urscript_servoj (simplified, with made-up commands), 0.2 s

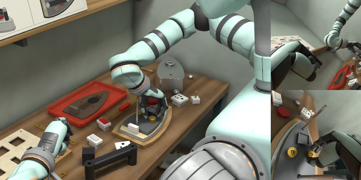R joints 103 51 -96 106 -123 130 -31, 434 -191 54, 0 1 -100, -53 -85 -1, 22, tips 13 22 104, 20 57 106, 5 57 105. L joints 33 79 -35 125 13 24 47, 451 132 166, 33 -78 -53, -20 48 -85, 0, tips 18 -37 67, 15 -39 104, 5 -37 62. Torso joints 173. Base. Camera -43 596 650, 50 -72 -49, -82 -58 3
right: servoj([1.7952, 0.8895, -1.6738, 1.8486, -2.1482, 2.2676, -0.5388])
right: rq_move(185)
right: set_thumb([0.013, 0.022, 0.104])
right: set_index([0.020, 0.057, 0.106])
right: set_middle([0.005, 0.057, 0.105])
left: servoj([0.5710, 1.3790, -0.6078, 2.1823, 0.2286, 0.4129, 0.8245])
left: rq_move(255)
left: set_thumb([0.018, -0.037, 0.067])
left: set_index([0.015, -0.039, 0.104])
left: set_middle([0.005, -0.037, 0.062])
set_torso([0.173])
set_base([0.000, 0.000, 0.0000])

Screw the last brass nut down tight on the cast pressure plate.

right: servoj([1.8890, 0.8957, -1.7754, 2.0321, -2.3089, 2.1757, -0.7938])
right: rq_move(183)
left: servoj([0.5724, 1.3808, -0.6067, 2.1841, 0.2302, 0.4108, 0.8261])
left: set_index([0.015, -0.039, 0.105])
left: set_middle([0.005, -0.036, 0.062])
set_base([0.000, 0.000, 0.0001])
